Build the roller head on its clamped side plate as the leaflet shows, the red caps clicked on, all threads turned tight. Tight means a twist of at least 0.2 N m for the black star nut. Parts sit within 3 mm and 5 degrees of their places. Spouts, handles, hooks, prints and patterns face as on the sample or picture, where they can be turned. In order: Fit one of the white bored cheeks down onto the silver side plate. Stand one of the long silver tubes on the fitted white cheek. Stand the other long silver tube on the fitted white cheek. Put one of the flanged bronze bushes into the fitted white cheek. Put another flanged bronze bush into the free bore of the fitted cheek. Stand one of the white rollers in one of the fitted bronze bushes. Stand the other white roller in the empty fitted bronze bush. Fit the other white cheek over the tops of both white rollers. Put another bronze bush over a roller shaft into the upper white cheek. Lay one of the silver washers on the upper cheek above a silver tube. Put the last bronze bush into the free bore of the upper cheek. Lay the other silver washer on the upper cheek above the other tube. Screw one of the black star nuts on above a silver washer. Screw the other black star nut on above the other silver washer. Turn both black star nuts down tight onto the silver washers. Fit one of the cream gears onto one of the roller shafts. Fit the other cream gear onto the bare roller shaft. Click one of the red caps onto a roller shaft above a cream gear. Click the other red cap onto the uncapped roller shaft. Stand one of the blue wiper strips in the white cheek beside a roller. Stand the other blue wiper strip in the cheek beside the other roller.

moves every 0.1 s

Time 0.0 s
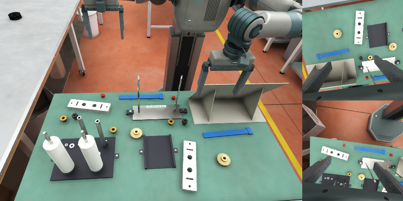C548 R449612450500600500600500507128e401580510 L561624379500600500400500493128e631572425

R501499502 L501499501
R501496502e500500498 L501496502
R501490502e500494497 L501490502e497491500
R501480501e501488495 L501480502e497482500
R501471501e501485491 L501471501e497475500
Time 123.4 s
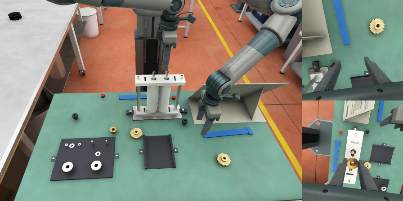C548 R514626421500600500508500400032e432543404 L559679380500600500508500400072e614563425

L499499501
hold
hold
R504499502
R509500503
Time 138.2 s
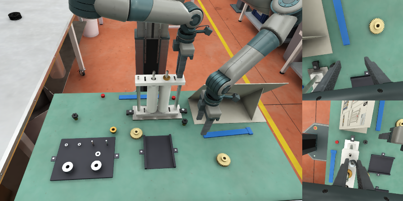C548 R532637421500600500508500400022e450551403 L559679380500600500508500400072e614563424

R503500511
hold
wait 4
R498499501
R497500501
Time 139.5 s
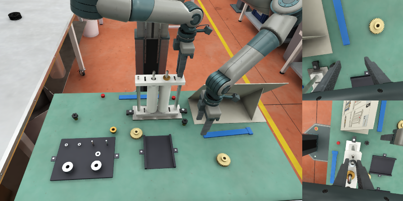C548 R532637422500600500508500400022e451552403 L559679380500600500508500400072e614563424

R506501502
R509501503
R509502503
R506504503
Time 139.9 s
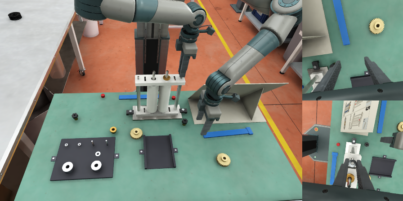C548 R535638423500600501508500400022e454552403 L559679380500600500508500400072e614563424

R503507502
R500511501
R499513501
R498513501
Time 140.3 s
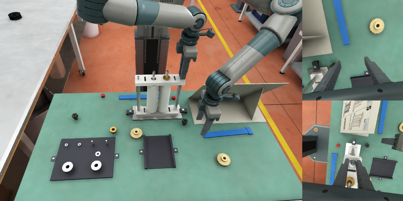C548 R536641423500600501508501400022e455555403 L559679380500600500508500400072e614563424

R498511501
R499507501
hold
hold
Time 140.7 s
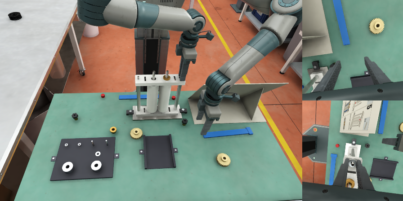C548 R536644423501600500508500400022e455556403 L559679380500600500508500400072e614563424

hold
R498502501500500501516
hold
hold
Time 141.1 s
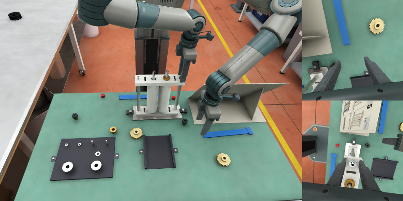C548 R536644423500600500508500400038e456556403 L559679380500600500508500400072e614563424

hold
R499500501
R499496501
R499489501
R498477501
R497466499
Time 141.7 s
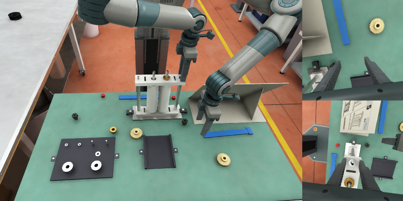C548 R536642423500600500508500400038e456555403 L559679380500600500508500400072e614563424

R493461495
R489463487
R480475477
R471488469
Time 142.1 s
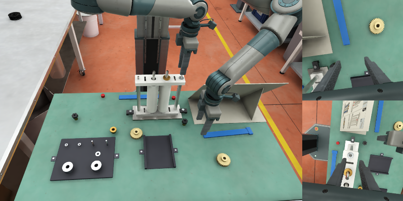C548 R533631421500600500508500400038e451548403 L559679380500600500508500400072e614563424

R460502463500501500500
R451511461e448508499
R445518464e444510501
R441522469500500500519e442511504
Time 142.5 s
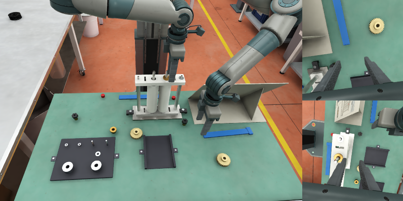C548 R518632407500600500507500400038e435549403 L559679380500600500508500400072e614563424

R440525474500499500500
R440528477
R442531478
R442534480499499500500
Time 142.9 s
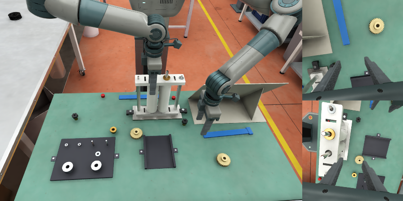C548 R499641399500600501508501400057e416554406 L559679380500600500508500400072e614563425

R444538481
R445540484e459520514
R447542485e462522515
R447543485500500501500e464522516
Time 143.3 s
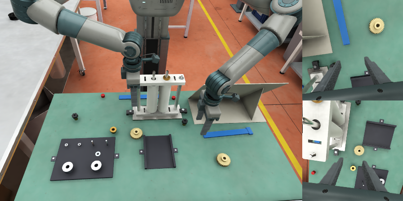C548 R480654394500600500509500400057e401561411 L559679380500600500508500400072e614563425

R447544486e465523517
R447544486e469523517
R453547488e476525515
R460552490499501500500e484526512
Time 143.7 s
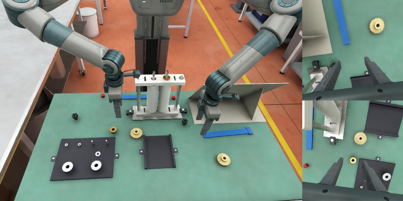C548 R465667390500600501509501400057e390568417 L559679380500600500508500400072e614563424

R472555493
R482555495
R491548499
R496540500
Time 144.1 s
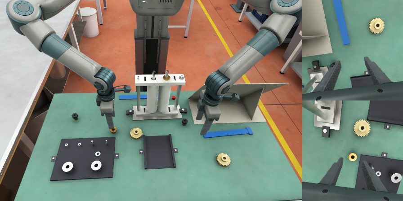C548 R455687387500600500508500400057e389578420 L559679380500600500508500400072e614563424

R498528501
R499519501
R500509501
R501503501500500500500
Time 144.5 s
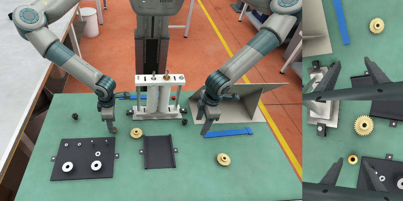C548 R455695387500600500508500400057e391583420 L559679380500600500508500400072e614563424

hold
R500499501
R500499501
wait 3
R501499501
R502499501
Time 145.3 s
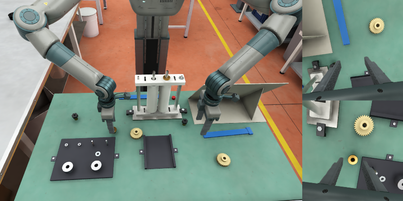C548 R455696387500600500508500400057e391583420 L559679380500600500508500400072e614563424

hold
hold
hold
R500503501
R500508501
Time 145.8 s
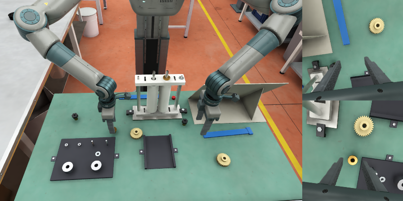C548 R455696387500600500508500400057e391583420 L559679380500600500508500400072e614563424

R500514501
R500518501
R500516501
R500513501
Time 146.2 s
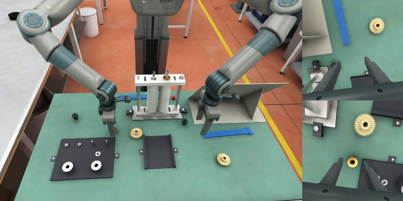C548 R455701387500600501508501400057e393586420 L559679380500600500508500400072e614563424

hold
hold
R500500501
R500499501500500500460
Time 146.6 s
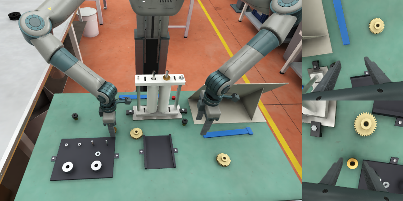C548 R455703387500600500508500400057e393588420 L559679380500600500508500400072e614563424

R500499501500500500460
R500499501500500500460
R500499501499500500490
R500499501499500500490
